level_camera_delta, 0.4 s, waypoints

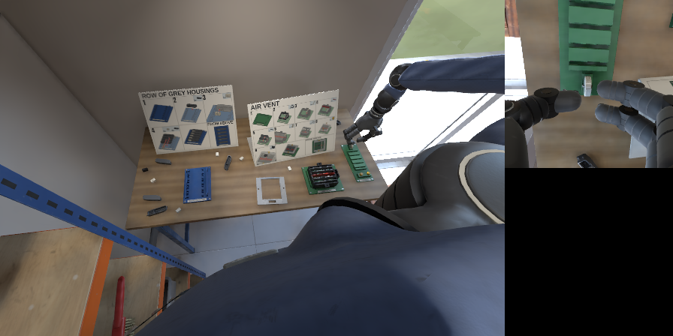R 505 812 667, -10 100 -1, -99 -10 -12, 16, tips 0 -20 159, 15 18 160, -15 18 160. Camera 1720, 0 85 53, 100 1 0

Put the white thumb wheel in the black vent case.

R498528501500500499499t500500500i500500500m500500500
